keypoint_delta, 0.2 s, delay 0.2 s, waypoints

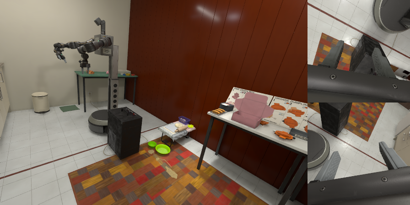R -1271 202 2026, 66 55 -52, -25 -48 -84, 80. L -849 301 1785, 0 100 0, 56 0 83, 59. Base. Camera 514, 4 31 95, 99 -12 0

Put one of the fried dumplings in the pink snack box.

R501499498501501501501501501 L501500499498501496503501503 B628514625
